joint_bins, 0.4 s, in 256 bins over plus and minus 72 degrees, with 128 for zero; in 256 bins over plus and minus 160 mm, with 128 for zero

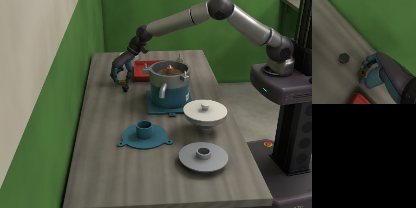R joints 3 55 -31 64 60 40 -55, 731 -170 18, 0 0 -100, 100 3 0, 22, tips 15 28 124, 24 65 125, 6 64 125, -10 43 56, -22 42 51. Torso joints 490. Base. Camera 996 1455 784, -22 -85 -48, -97 25 0

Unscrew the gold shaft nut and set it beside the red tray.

128 128 128 128 128 128 128 17 127 125 128 128 129 128 128 130 128 128 128 128 128 128 128 128 128 128 128
